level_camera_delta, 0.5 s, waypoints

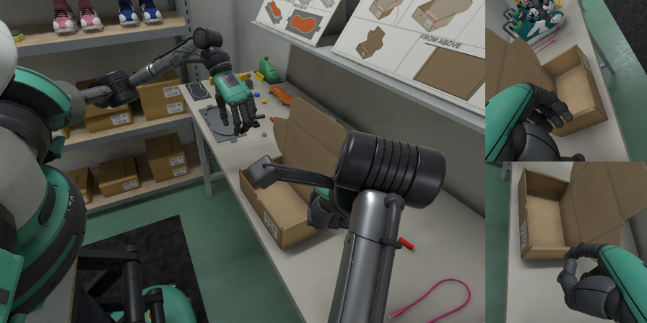R 112 352 228, -2 99 -17, 19 17 97, 0, tips 33 78 95, 29 110 121, 5 40 64, -10 38 59, -22 38 54. L -42 361 581, -1 100 -1, -60 0 80, 42, tips 15 -18 124, 21 -75 126, 4 -75 125, -13 -76 122, -27 -77 109. Base. Camera 1371, -2 64 77, 100 4 0

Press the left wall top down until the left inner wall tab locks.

R510495480498497502500t500500500i500500500m500499500r500500500l499500501 L448486531499483501501t500499500i500500500m500500500r500500500l500500500 B500501500
